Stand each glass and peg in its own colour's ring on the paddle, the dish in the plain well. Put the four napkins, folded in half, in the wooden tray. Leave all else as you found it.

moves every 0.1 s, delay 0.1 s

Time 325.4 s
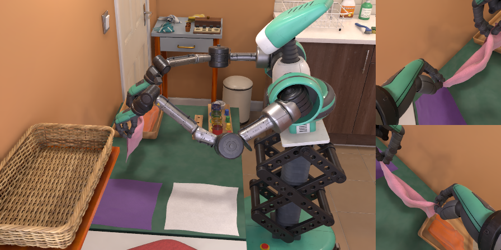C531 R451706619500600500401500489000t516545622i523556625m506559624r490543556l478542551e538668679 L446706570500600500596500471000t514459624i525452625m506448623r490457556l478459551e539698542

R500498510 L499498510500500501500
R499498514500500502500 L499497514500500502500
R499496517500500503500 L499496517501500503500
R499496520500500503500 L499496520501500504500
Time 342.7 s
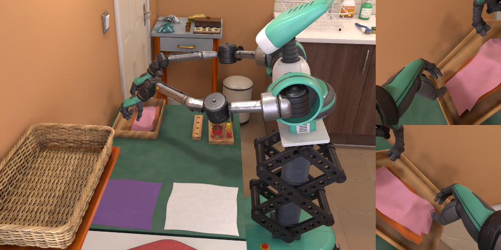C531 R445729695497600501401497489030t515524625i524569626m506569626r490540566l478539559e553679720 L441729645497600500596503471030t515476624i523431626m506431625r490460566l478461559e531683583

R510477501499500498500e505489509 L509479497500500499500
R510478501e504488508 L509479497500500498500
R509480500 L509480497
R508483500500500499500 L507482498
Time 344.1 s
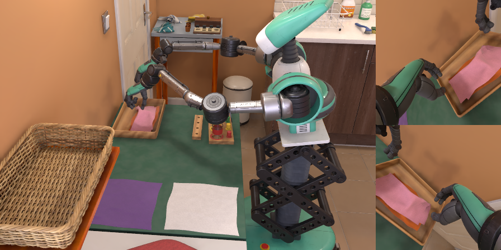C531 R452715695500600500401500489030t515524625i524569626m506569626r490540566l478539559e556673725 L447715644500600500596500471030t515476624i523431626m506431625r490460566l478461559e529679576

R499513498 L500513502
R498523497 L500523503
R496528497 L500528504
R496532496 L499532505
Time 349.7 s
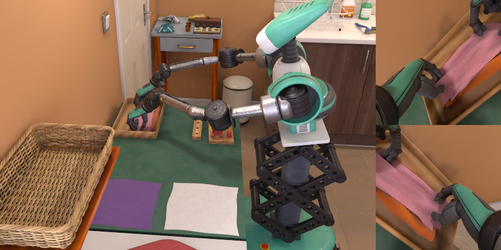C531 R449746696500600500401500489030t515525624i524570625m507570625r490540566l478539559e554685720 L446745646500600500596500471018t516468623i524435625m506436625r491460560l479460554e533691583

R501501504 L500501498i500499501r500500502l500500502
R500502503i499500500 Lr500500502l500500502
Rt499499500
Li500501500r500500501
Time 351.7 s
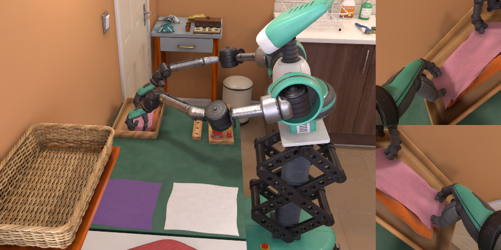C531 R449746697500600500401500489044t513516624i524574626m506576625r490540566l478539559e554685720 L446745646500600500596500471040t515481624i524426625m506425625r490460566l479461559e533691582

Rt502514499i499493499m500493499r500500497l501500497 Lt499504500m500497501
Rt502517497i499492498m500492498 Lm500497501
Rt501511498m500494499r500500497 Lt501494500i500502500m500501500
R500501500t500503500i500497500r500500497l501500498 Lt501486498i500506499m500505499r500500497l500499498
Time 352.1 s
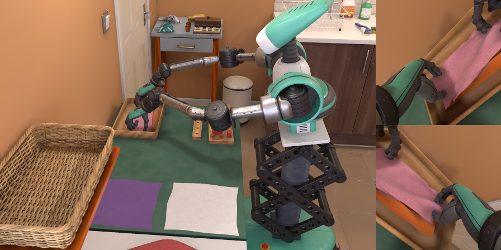C531 R449746697500600500401500489022t516531622i523567624m506569623r490540563l479539557e554685720 L446745646500600500596500471044t514484624i524426625m506423625r490460566l479461559e533691582

Rt500497502i500499501m500500501l501501498 Lt502480497i499508499m500508499l501500497
R500501500t500495502i500500501r500500497l500500498 Lt501485497i499507499m500507499r500500497l501499497
Ri500499500m500500501r500501498l500501498 Lt500495500r500500497l501499498
Rm500499501l500501499 Lt500502501i500502500r500500497l500500498
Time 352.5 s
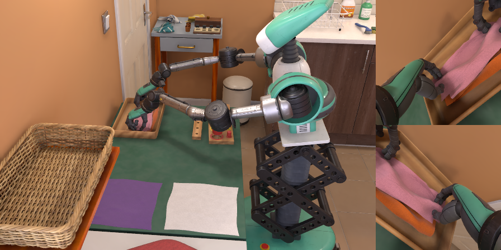C531 R449746697500600500401500489022t516530623i523565625m506568624r490540560l479540554e554685720 L446745646500600500596500471018t516466621i523433624m506431624r490460563l479460556e533691582

Rr500501501l500500501 Lt499505502m500500501l500500498
Rr500500502l500499502 Lr500499497l500500498
Rr500500503l500499503 Lt500504501r500499499l500499499
Rt499497500 Lr500499500
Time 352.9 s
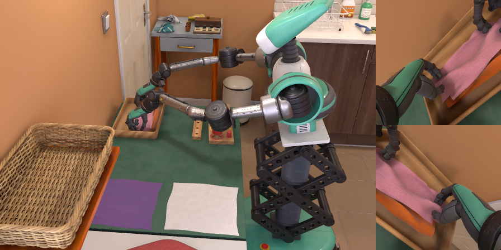C531 R449746697500600500401500489022t516529624i523565625m506567625r490541561l479540555e554685720 L446745646500600500596500471021t515469623i523434625m506431624r490459559l479460554e533691582

R500502500t499497501i500500501r500500502 Li500500501r500500502l500500502
Rt499495501i501503501m500503501l500500501 Lt500505501i501497501m500498501
Rt500488501i501512501m500511501r500500502l500500502 Lt499513501i501489501m500491501r500501503l501502503
Rt500482500i501519500m500517500 Lt499519501i500482501m500485501r500502503l500501504
Rt500482500i500519500m500517500r500500502 Lt500519500i500482500m500484500r500502503l500501504
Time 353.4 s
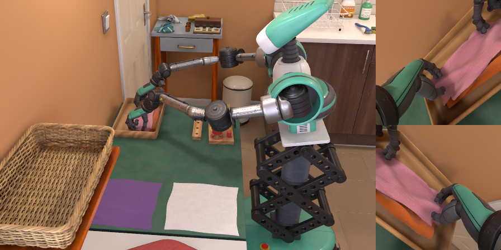C531 R449746697500600500401500489035t515522624i524571626m507573625r490541564l478539558e554685720 L446745646500600500596500471035t515477624i524429626m506427625r490460562l479461556e533691582

Rt500485500i500515499m500513500l500500501 Lt500515500i500485499m500487500r500500502l500500502
Rt500488500i499510499m500510500 Lt500511500i500489499m500491500r500500502
Rt500490500i500503500m500508500 Lt500508499i500492499m500494500r500499501
Ri500498500 Li500497500m500495500r500499501
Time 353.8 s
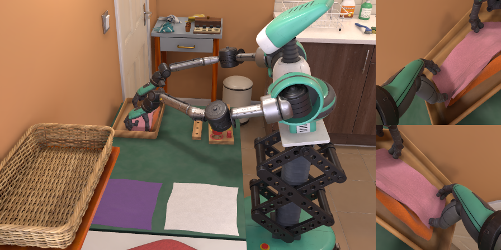C531 R449746697500600500401500489067t515506624i523590625m506587625r490541565l478539559e554685720 L446745646500600500596500471067t515494625i524411625m506413625r491461565l479461559e533691582

Ri500498500 L500501500t501499500i500502500m500499500
R500501500t500508500i500497500m500498500 Lt501490501i500507501m500504500r499499499l500500499
Rt501517500i500494501m500493500r500500497l501500498 Lt501482500i500510501m500508500r500500497l501500497
Rt501522499i500492501m500490500 L500500500t501480499i499510500m500509499
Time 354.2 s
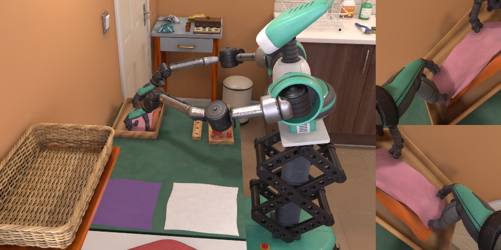C531 R449746697500600500401500489067t515505624i524587625m507588625r490541565l478539559e554685720 L446745646500600500596500471064t515492624i524413625m506413625r490459565l479461559e533691582

Rt501517499i499492500m500491500l501501497 Lm500507500r500500497l501499497
Rt500509499i500494499m500493500r499500497 Lt500493499i500506499m500506500r500500497l501500498
Ri500494499m500495500l500500498 Lt500499500i500505500m500505500l500500498
Rt499500500m500496500r500500497l500500498 Lt499502500m500504500r500500497l500500498
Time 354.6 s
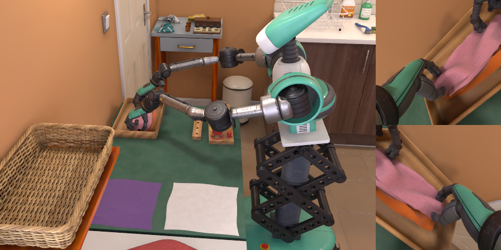C531 R449746697500600500401500489039t516524624i523578625m507578625r490541562l479540556e554685720 L446745646500600500596500471038t516475623i523421625m506423625r490460561l479461555e533691582

R500500500t500499500r500501497l500500498 Li500503500
Rr500501498 Lr499499499l500499499
Rt500498500r500501501 Lt500502501r499499501l500499501
Rr500500502l500500501 Lr500499502l500500502
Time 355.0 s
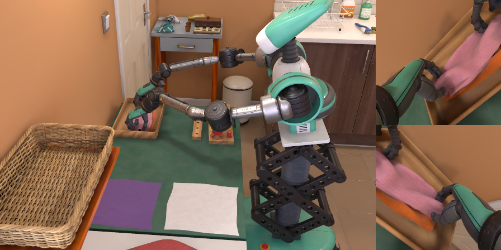C531 R449746697500600500401500489037t516523623i524575625m507575625r490541559l479540554e554685720 L446745646500600500596500471037t515477623i524424625m506426624r490459559l479460553e533691582

Rr500500503l500499502 Lr500500503l500501503
Rt500498501r500499503l501499503 Lm500500501r500500503
Rm500500501 Ll500500502
R500497500r500500502 L500497500r500500502
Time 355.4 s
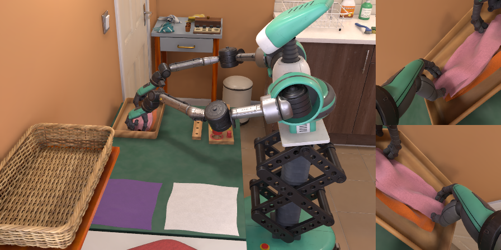C531 R449746697500600500401500489039t515522624i524575625m507575625r490541562l479539556e554685720 L446745646500600500596500471038t515478624i524424625m506426625r490459562l478461556e533691582

R500492500l500500501 L500492500l501500501
R501483500m500499500r500500501 L500483500i500501500m500501500
R502474499t500498500m499500500r500499503l500500502 L501475500t500505500i500498500m500497500r500500502l500500502
R503469498t500493500i500506501m500506500r500500502 L502471500t500511500i500492500m500491500l500500502
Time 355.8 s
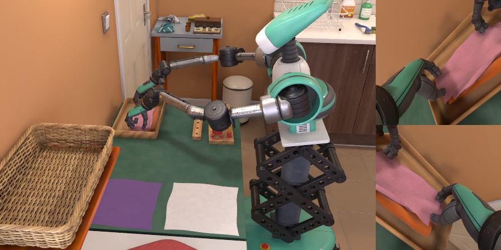C531 R449741697500600500401500489039t515520624i524575625m507574625r490541564l479539558e555684721 L446741646500600500596500471038t515479624i524425625m506426625r490459564l479461558e532690581

R504470498t500487500i500511501m500512500r500500502 L503470499t500513500i500489500m500488500
R505470497i500510500l500500501 L503471499t500510500
R505470497 L503470499
R506470497500500500500 L503470499
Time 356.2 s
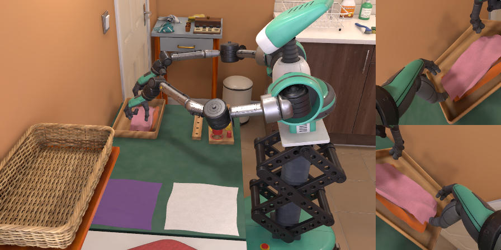C531 R451729696500600500401500489062t515509624i524585626m506585625r490540566l479539559e556680724 L447728645500600500596500471062t515492624i524415625m506415625r490459566l479461559e531687578

R506471497 L504471499
R505475498e501488504 L503476499
R503482498 L502483499
R502490498 L501490500
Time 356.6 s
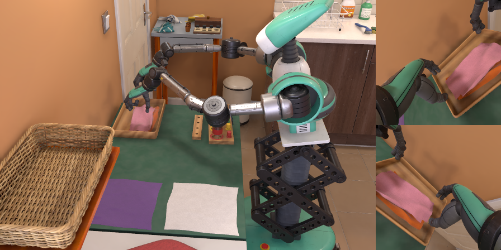C531 R453718695500600500401500490064t515507624i524586625m506586625r490540566l479539560e557676726 L448718645500600500596500471063t515493624i524414625m506414625r490459566l479461560e530683577

hold
R500499500
hold
hold
hold
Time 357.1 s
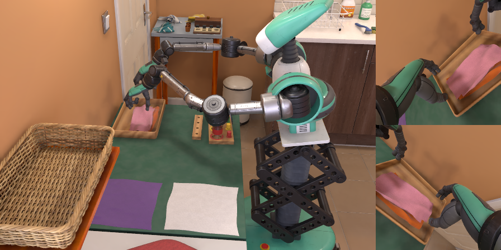C531 R453716695500600500401500489064t515507624i524586625m506586625r490540566l479539560e557674726 L448716645500600500596500471063t515493624i524414625m506414625r490459566l479461560e529682577

hold
B500501500
B500508500
B500520500
B500532500
B500543501
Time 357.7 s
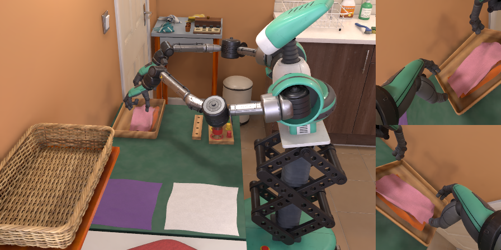C531 R453716691500600499401500490064t515507624i524586625m506586625r490540566l479539560e556674723 L448716641500600499596500471063t515493624i524414625m506414625r490459566l479461560e529682573

B500552501
B500560501
B501564501
B501567501
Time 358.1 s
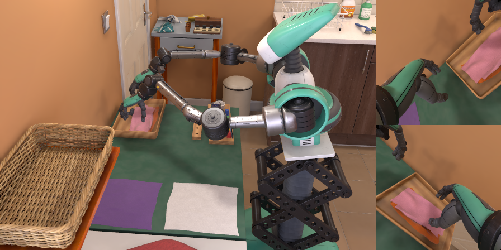C531 R450716667500600500401500489064t515507624i524586625m506586625r490540566l479539560e554674702 L446716617500600500596500472063t515493624i524414625m506414625r490459566l479461560e527682552

B500567501
B500564501
B500558501
B500550500
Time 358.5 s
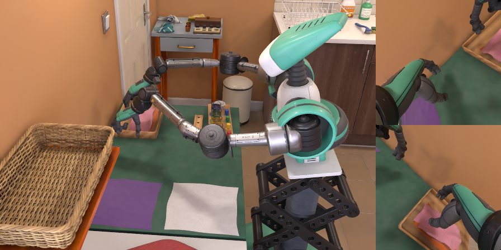C531 R447716638500600500401500489064t515507624i524586625m506586625r490540566l479539560e551674674 L443716589500600500596500472063t515493624i524414625m506414625r490459566l479461560e525682524

B500541500
B501530500
B500517501
hold
